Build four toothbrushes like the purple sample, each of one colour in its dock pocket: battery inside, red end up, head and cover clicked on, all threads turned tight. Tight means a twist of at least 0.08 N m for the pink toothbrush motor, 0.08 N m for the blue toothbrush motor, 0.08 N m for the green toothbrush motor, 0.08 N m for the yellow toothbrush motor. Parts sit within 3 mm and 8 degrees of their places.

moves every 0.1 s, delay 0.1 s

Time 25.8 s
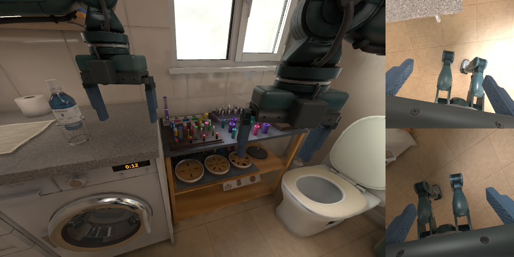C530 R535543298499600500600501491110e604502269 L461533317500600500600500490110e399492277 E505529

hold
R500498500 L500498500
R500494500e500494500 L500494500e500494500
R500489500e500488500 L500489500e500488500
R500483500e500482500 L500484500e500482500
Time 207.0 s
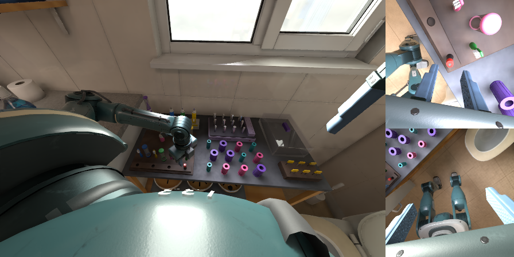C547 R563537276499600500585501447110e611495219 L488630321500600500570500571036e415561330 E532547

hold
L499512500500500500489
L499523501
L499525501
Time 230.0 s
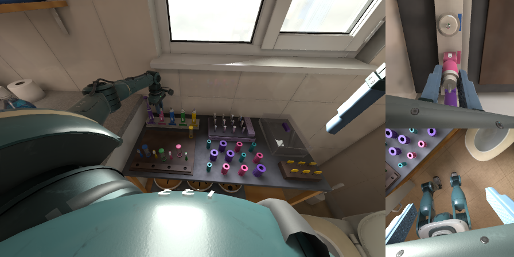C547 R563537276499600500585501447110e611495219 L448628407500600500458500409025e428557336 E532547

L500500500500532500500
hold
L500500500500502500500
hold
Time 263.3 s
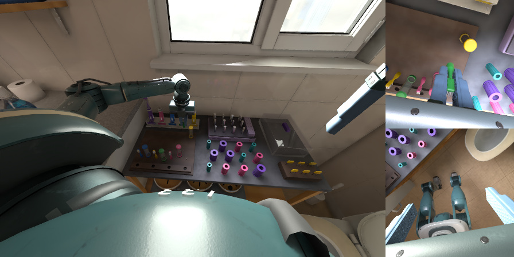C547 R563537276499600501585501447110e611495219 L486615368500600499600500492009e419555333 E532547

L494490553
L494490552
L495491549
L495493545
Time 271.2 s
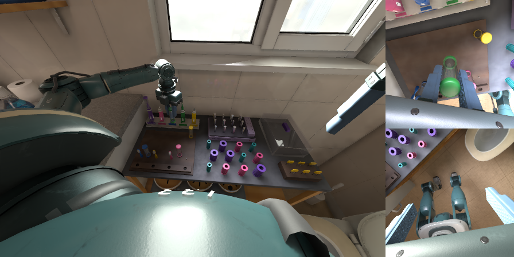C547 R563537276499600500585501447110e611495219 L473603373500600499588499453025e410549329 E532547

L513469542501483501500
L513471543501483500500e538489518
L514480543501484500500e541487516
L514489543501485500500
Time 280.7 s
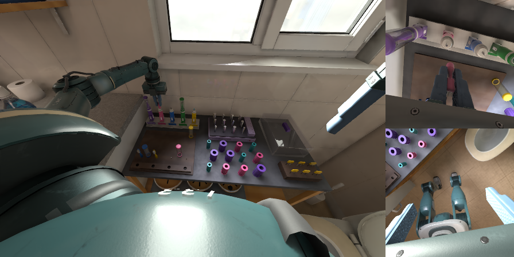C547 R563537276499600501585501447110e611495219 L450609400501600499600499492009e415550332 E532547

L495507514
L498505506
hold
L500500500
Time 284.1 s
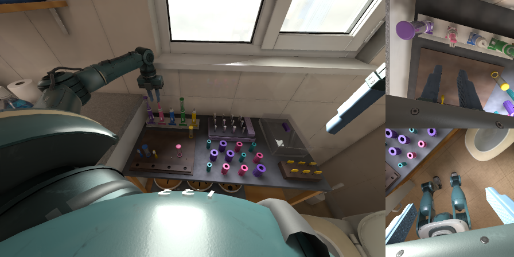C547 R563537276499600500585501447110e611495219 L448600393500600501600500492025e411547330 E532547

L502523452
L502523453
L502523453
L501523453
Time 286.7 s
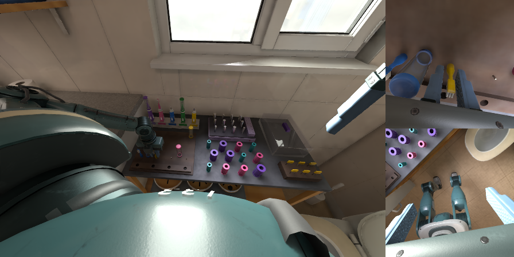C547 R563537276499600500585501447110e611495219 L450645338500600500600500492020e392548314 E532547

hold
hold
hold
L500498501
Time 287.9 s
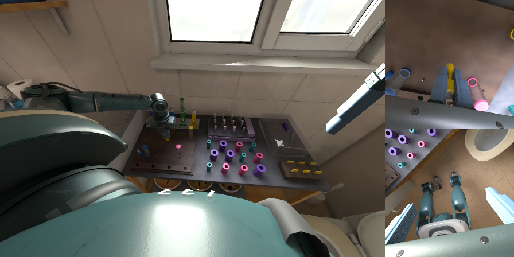C547 R563537276499600500585501447110e611495219 L465629358500600500600500492009e401551322 E532547

L532481540e534506522
L531481540
L531481540
L532481540
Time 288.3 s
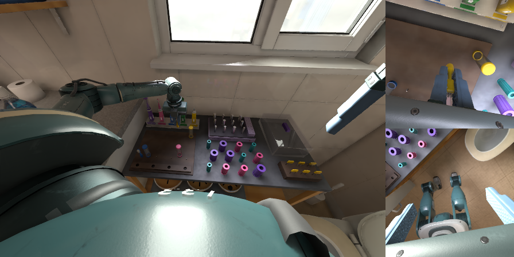C547 R563537276499600501585501447110e611495219 L481620377500600499600500492009e420555334 E532547

L532481539
L531481540
L529481538
L527484535
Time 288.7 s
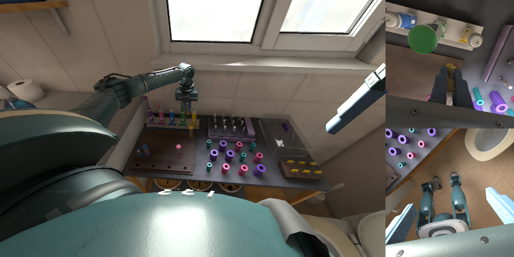C547 R563537276499600500585501447110e611495219 L492613392500600499600500492009e436554339 E532547

L520493526
L512503517
L504505509
hold
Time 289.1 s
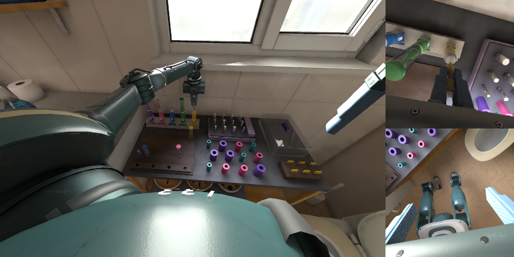C547 R563537276499600500585501447110e611495219 L500611402500600500600500492009e455552341 E532547

hold
hold
L500502500
L500503500500499500500
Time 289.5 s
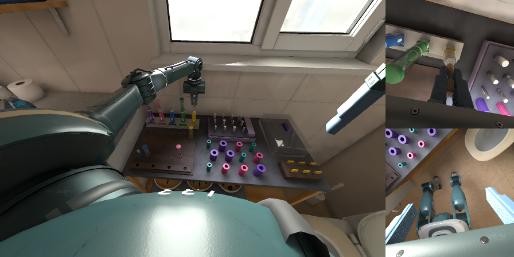C547 R563537276499600500585501447110e611495219 L500611402500600500600500492009e456552341 E532547

L500505500
L500506500
L500506500
L500505500
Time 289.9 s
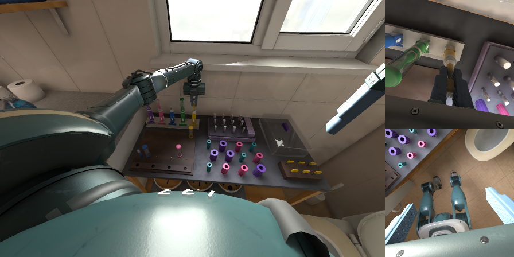C547 R563537276499600500585501447110e611495219 L500613402500600500600500493009e457553341 E532547

L500503500
hold
hold
L500506500
L500510500
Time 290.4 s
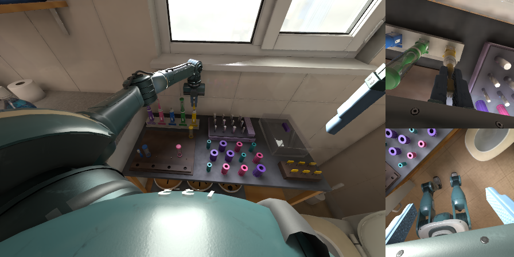C547 R563537276499600501585501447110e611495219 L500614402501600500600499493009e457553341 E532547

L500513499
L499514499
L499517500
L499519500499500501500
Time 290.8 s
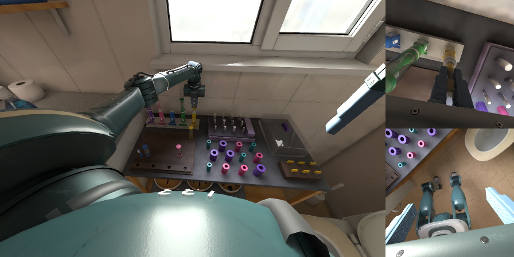C547 R563537276499600501585501447110e611495219 L501616403501600501600499492009e458554341 E532547

L499516499
hold
L498516500
hold
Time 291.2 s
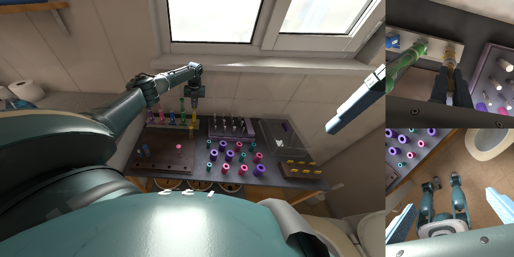C547 R563537276499600501585501447110e611495220 L501617403500600501600500493009e459554341 E532547

hold
L499509499499500501528
L499500499
L500480501
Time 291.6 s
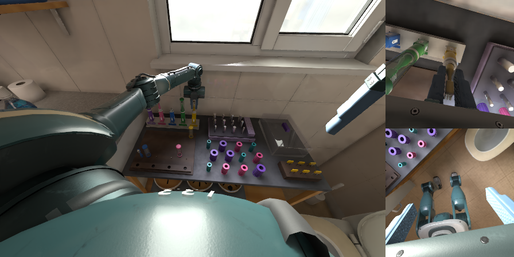C547 R563537276499600500585501447110e611495219 L500618402499600499600501492019e459555340 E532547

L499463499e487481503
L496461488
L493468477
L489488465
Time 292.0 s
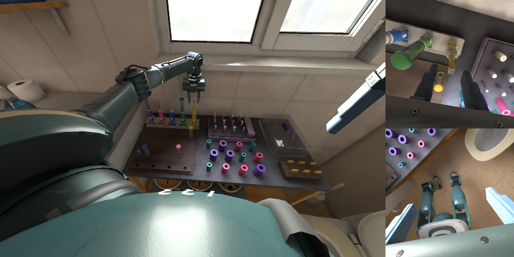C547 R563537276499600501585501447110e611495219 L499604399499600500600501492037e453549342 E532547

L486509456499500499500
L484520452
L485522453
L485523452e463505487
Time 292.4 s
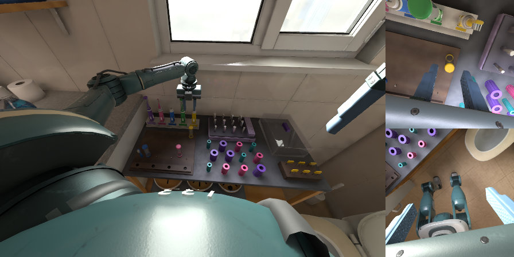C547 R563537276499600500585501447110e611495219 L493607380500600500600500492037e433552339 E532547

L485523452
L485523452
L485523453
L485522454
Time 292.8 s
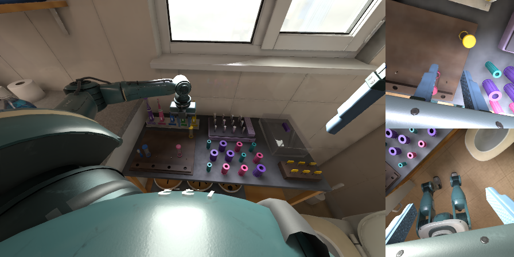C547 R563537276499600500585501447110e611495219 L486617360500600500600500492037e419554333 E532547

L486520457
L489517464
L491513473
L495507486
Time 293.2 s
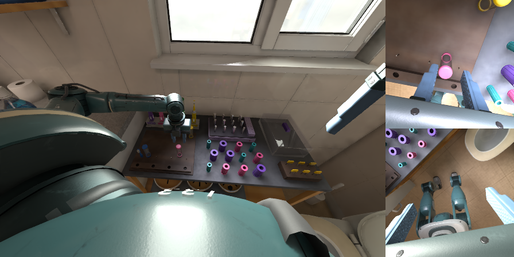C547 R563537276499600500585501447110e611495219 L481625343500600500600500492037e410555328 E532547

L499502496500501500500
hold
L500500500
L500502500
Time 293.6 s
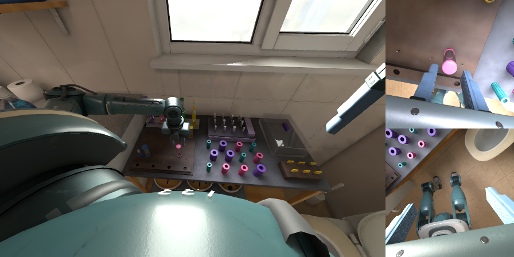C547 R563537276499600500585501447110e611495219 L480626341500600500600500492037e408555327 E532547

L499510501
L499520501
L500525501
L500526500
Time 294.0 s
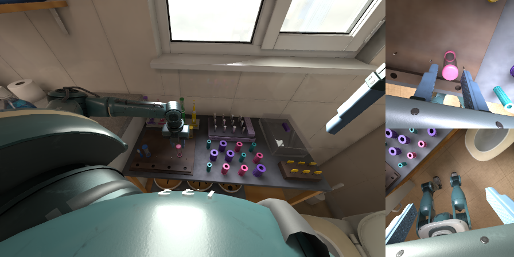C547 R563537276499600500585501447110e611495219 L480631341500600500600500492037e409557327 E532547

L500521500
L499515500e504504501
L500508500e502501501
Le501499501
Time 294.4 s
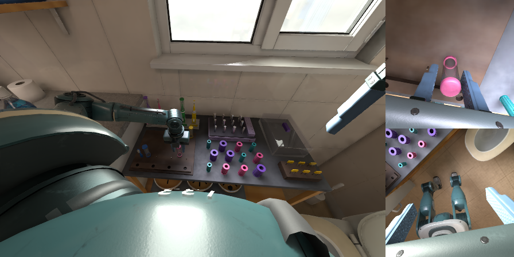C547 R563537276499600500585501447110e611495219 L480639341500600500600500492037e410560327 E532547

hold
hold
L500500499500500500484
hold
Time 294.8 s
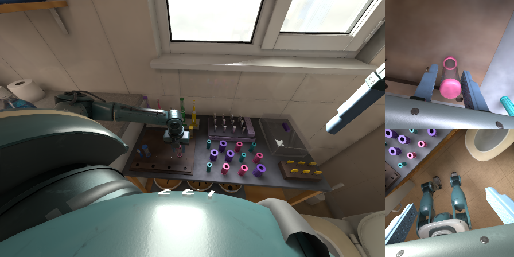C547 R563537276499600500585501447110e611495219 L480639341500600500600500492035e411560327 E532547

hold
hold
L499497501
L498485504
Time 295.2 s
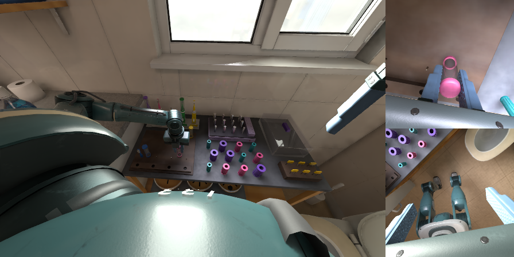C547 R563537276499600500585501447110e611495219 L480639341500600500600500492025e411560327 E532547

L496471510
L490465522
L484466533
L481467539
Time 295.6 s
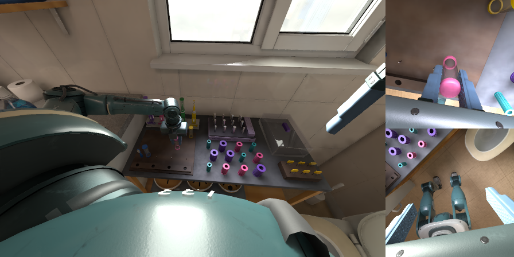C547 R563537276499600500585501447110e611495219 L477628348500600500600500492025e408555327 E532547

L480468540
L480467540
L480467539
L480467539
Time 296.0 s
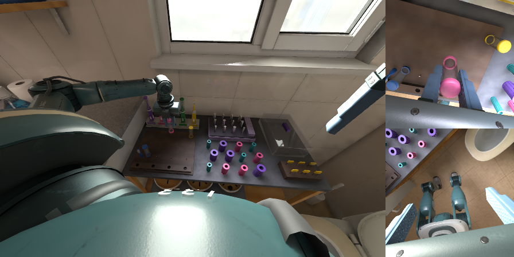C547 R563537276499600500585501447110e611495219 L468613365500600500600500491025e405550326 E532547

L480467539
L481468539
L481468540
L481468540e515491511
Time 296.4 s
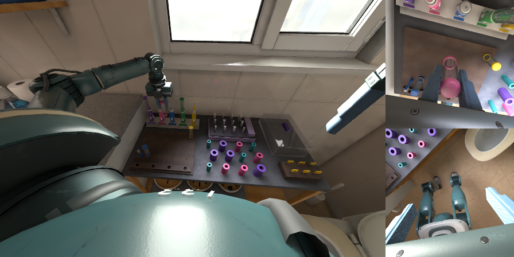C547 R563537276499600501585501447110e611495219 L460599382500600499600499491025e407547328 E532547

L480471540e518490512
L479479541e523490515
L480491540e526493514
L484502531e522498511
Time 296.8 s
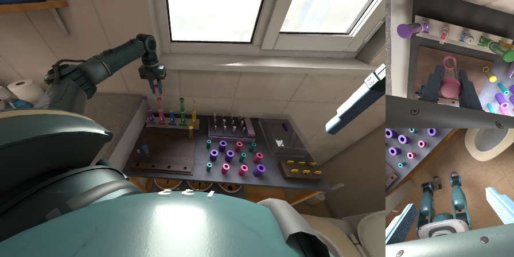C547 R563537276499600501585501447110e611495219 L452589399501600499600499491025e415543333 E532547

L490510519
L495509509
hold
hold
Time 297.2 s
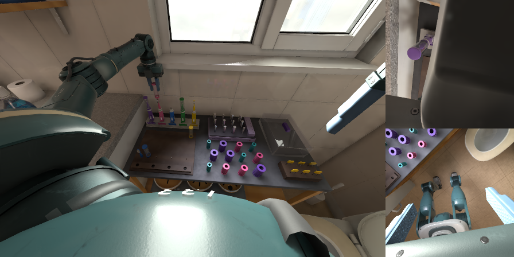C547 R563537276499600500585501447110e611495219 L448591407500600500600499491025e422543337 E532547

hold
L500502499
L500505498
L500510498
L500515499
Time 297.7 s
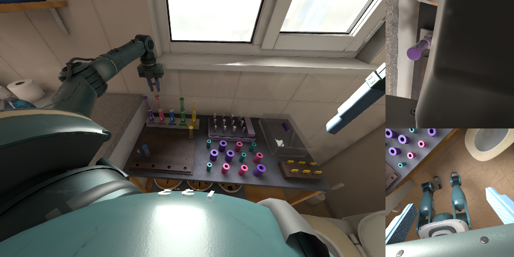C547 R563537276499600500585501447110e611495219 L448592406500600500600500491025e422543336 E532547

L500520500
L500525501
L500526501
L500526501
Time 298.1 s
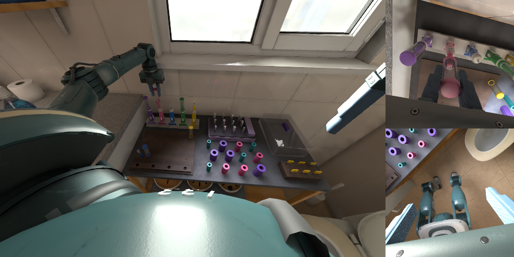C547 R563537276499600500585501447110e611495219 L448600406500600500600500492025e422546336 E532547

L500523500
L500518500
L500513500
L500509500
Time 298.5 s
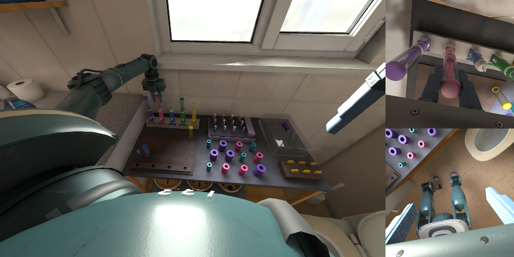C547 R563537276499600500585501447110e611495219 L448610406500600500600500492025e423550336 E532547

L500505500
hold
hold
hold
L500507500500500501490
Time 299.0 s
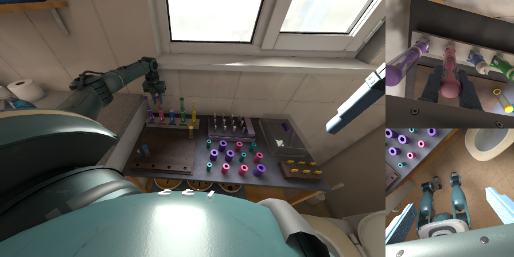C547 R563537276499600501585501447110e611495219 L448612407501600500600499492025e423551336 E532547

L500511500
L499516500
L499519500
L499520500
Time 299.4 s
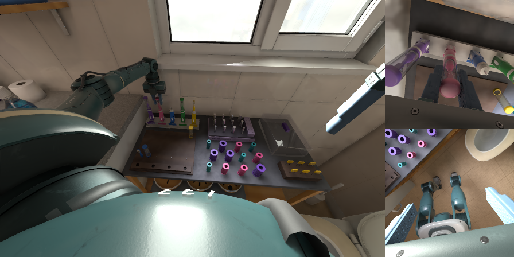C547 R563537276499600501585501447110e611495220 L448613407500600500600500492024e424552337 E532547

hold
hold
L499511500499500500513
L499500500
L501480501
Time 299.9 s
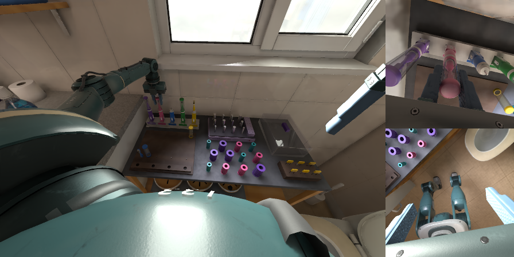C547 R563537276499600501585501447110e611495219 L448614407500600500600500492030e424552337 E532547

L501463499
L501455499
L503455499e496480500
L513466492
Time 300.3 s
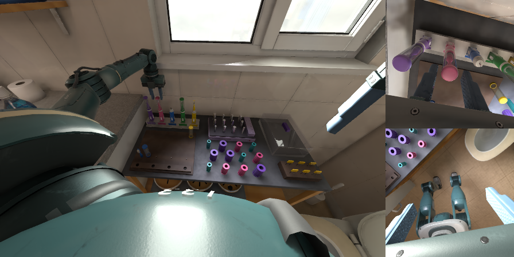C547 R563537276499600501585501447110e611495219 L448601406500600500600500492037e422548336 E532547

L526484482
L533506477
L534522477
L535529477
